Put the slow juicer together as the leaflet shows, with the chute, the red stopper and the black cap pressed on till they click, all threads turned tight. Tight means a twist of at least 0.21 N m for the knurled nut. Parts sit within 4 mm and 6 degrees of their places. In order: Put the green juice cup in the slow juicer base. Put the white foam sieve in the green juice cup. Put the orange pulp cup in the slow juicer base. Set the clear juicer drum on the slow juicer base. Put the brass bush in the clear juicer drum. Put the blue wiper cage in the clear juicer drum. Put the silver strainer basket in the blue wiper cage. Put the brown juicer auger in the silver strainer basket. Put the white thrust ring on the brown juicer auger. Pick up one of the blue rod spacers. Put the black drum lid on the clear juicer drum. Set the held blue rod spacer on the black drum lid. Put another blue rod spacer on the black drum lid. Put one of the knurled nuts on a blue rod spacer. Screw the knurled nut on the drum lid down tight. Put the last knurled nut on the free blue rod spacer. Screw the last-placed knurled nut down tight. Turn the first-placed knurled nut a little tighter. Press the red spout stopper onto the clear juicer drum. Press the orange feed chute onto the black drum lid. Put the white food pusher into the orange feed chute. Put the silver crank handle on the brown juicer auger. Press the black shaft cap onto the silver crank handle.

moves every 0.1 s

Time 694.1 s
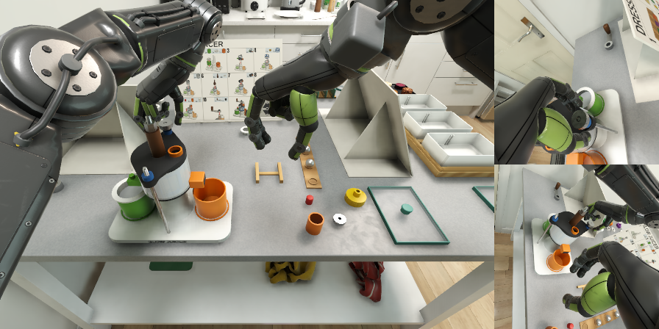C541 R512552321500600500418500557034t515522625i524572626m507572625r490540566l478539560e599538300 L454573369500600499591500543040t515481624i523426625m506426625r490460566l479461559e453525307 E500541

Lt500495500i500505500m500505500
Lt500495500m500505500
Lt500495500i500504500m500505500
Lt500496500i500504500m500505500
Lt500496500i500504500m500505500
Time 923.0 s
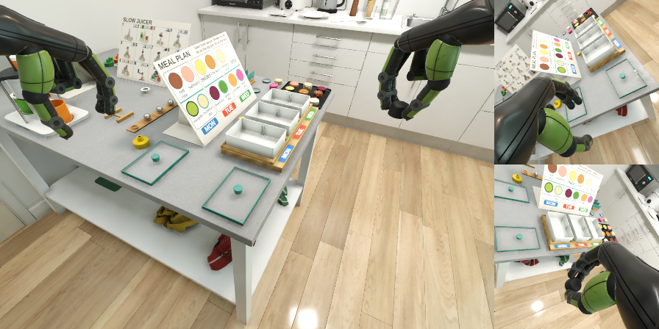C541 R557543333498600499465501594017t515529624i524561625m506562625r490542557l478541552e623533279 L446543324499600499466499406051t515487624i524421625m506420625r490460566l479461559e381531265 E500541

B503554425
B503551429
B502548433
B502545437
B501542442
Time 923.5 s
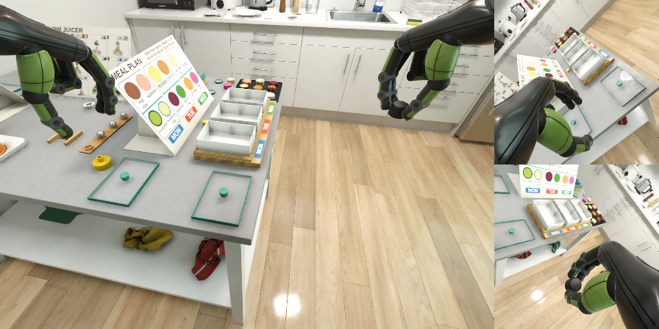C541 R557543333498600499465501594017t515529624i524561625m506562625r490542557l478541552e623533278 L446543324499600499466499406051t515487624i524421625m506420625r490460566l479461559e381531266 E500541

B501538448
B501534453
B501530459
B500525465
B500520472
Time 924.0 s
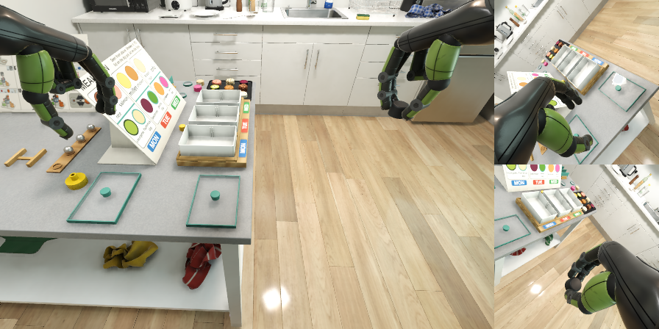C541 R557543333498600499465501594017t515529624i524561625m506562625r490542557l478541552e623533277 L446543324499600499466499406051t515487624i524421625m506420625r490460566l479461559e380531267 E500541

B500515479
B500510486
B500506492
hold
B500504500
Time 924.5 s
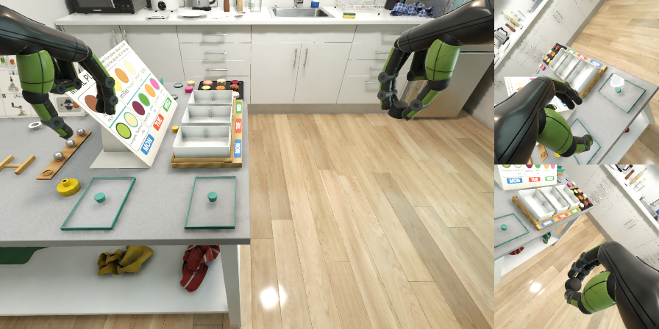C541 R557543333498600499465501594017t515529624i524561625m506562625r490542557l478541552e622533275 L446543324499600499466499406051t515487624i524421625m506420625r490460566l479461559e379531269 E500541

B500509501
B501514500
B501519500
B501524500
B501529500
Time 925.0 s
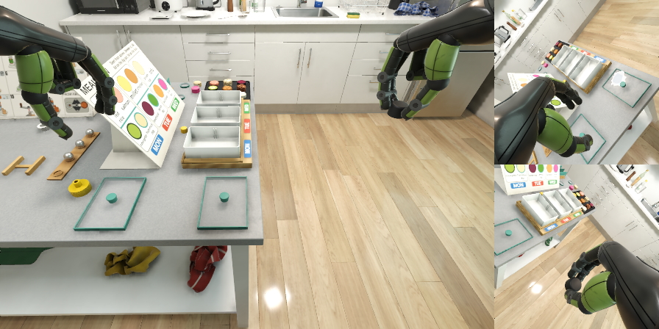C541 R557543333498600499465501594017t515529624i524561625m506562625r490542557l478541552e622533275 L445543324498600499466499406051t515487624i524421625m506420625r490460566l479461559e380531268 E500541

B501533500
B502537501
B502540501
B502544500
B502548500
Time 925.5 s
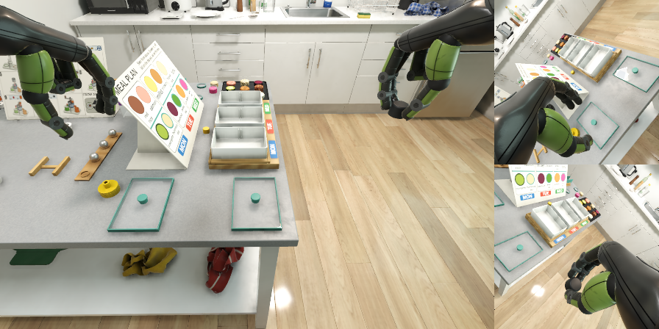C541 R557543333498600499465501594017t515529624i524561625m506562625r490542557l478541552e624533275 L446543324498600499466499406051t515487624i524421625m506420625r490460566l479461559e381531268 E500541

B502552500
B502555501
B502558501
B502561500
B503563500
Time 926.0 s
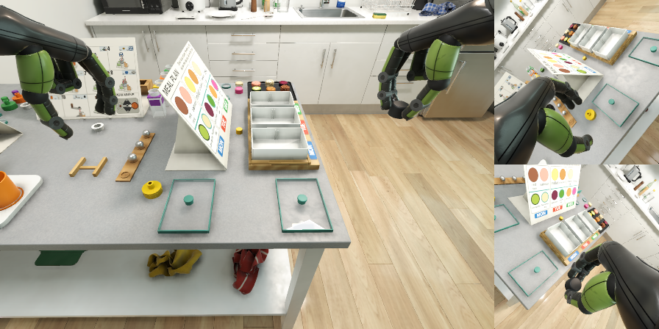C541 R557543333498600499465501594017t515529624i524561625m506562625r490542557l478541552e625533275 L446543324498600499466499406051t515487624i524421625m506420625r490460566l479461559e382531268 E500541

B503565500
B503566501
B503568501
B503569501
B503570500
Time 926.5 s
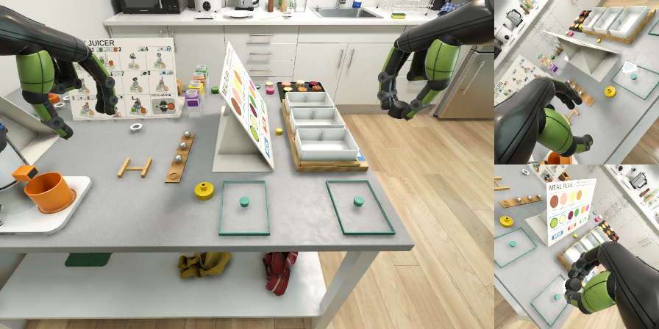C541 R557543333498600498465501594017t515529624i524561625m506562625r490542557l478541552e625533275 L446543324499600499466499406051t515487624i524421625m506420625r490460566l479461559e383531268 E500541

B503570500
B503570500
B503569501
B503569501
B503568500
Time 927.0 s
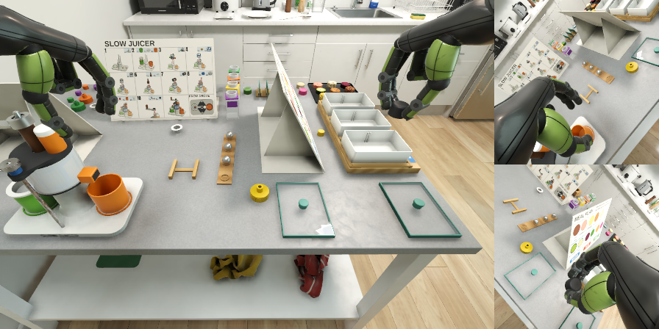C541 R557543333498600499465501594017t515529624i524561625m506562625r490542557l478541552e625533275 L446543324499600499466499406051t515487624i524421625m506420625r490460566l479461559e383531268 E500541

B502566500
B502564501
B503563501
B503561500
B502558500
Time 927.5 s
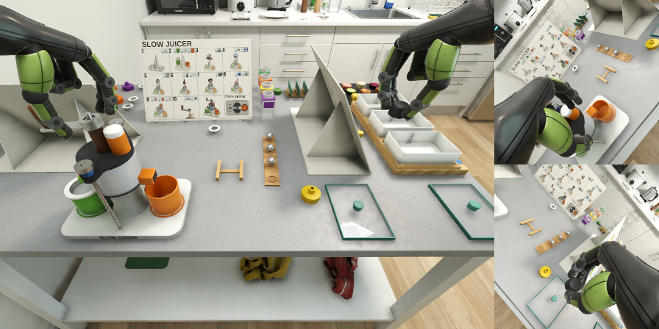C541 R557543333498600499465501594017t515529624i524561625m506562625r490542557l478541552e622533275 L446543324499600499466499406051t515487624i524421625m506420625r490460566l479461559e379531268 E500541

B502555500
B502552500
B502548501
B502544501
B502541500
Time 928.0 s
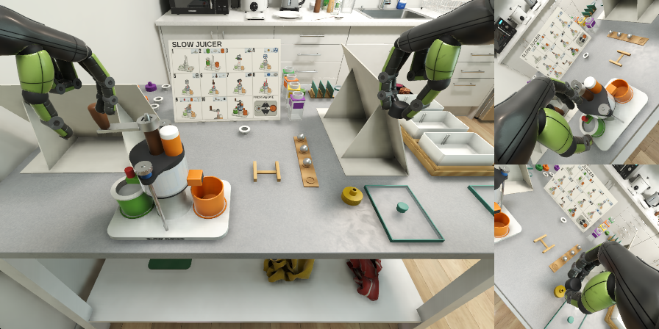C541 R557542333498600499465501594017t515529624i524561625m506562625r490542557l478541552e624533275 L446543324499600499466499406051t515487624i524421625m506420625r490460566l479461559e382531268 E500541

B502537500
B501532500
B501528500
B501524500
B501519500
